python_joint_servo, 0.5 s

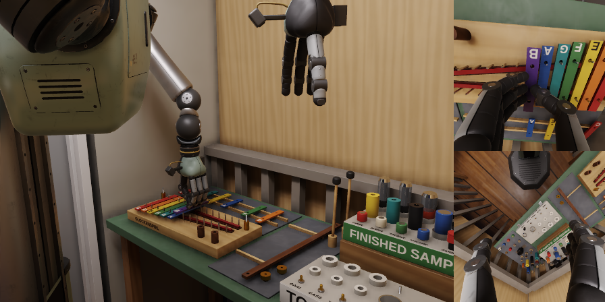R joints 132 18 -105 117 -71 35 99, 410 -33 466, 0 0 -100, 0 100 0, 126, tips 0 -75 145, 23 74 147, 0 74 147, -23 74 147. L joints 63 104 -118 120 -38 -17 49, 180 501 83, 0 -1 -100, -69 72 -1, 3, tips 0 11 145, 23 -10 147, 0 -10 147, -23 -10 147. Torso joints 912. Base. Camera 251 -706 531, 3 97 -24, 100 -4 -3
right.servo_j([2.302, 0.321, -1.827, 2.038, -1.231, 0.610, 1.734])
right.gripper.move(0.126)
right.move_thumb(0.000, -0.075, 0.145)
right.move_index(0.023, 0.074, 0.147)
right.move_middle(0.000, 0.074, 0.147)
right.move_ring(-0.023, 0.074, 0.147)
left.servo_j([1.107, 1.809, -2.065, 2.087, -0.657, -0.303, 0.862])
left.gripper.move(0.003)
left.move_thumb(0.000, 0.011, 0.145)
left.move_index(0.023, -0.010, 0.147)
left.move_middle(0.000, -0.010, 0.147)
left.move_ring(-0.023, -0.010, 0.147)
torso.move(0.912)
base.move(0.000, 0.000, 0.000)

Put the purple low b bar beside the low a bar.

right.servo_j([2.302, 0.320, -1.828, 2.037, -1.231, 0.610, 1.734])
left.servo_j([1.101, 1.786, -2.077, 2.068, -0.637, -0.300, 0.872])
left.gripper.move(0.000)
left.move_thumb(0.000, 0.000, 0.141)
left.move_index(0.023, -0.005, 0.145)
left.move_middle(0.000, -0.004, 0.145)
left.move_ring(-0.023, -0.004, 0.145)
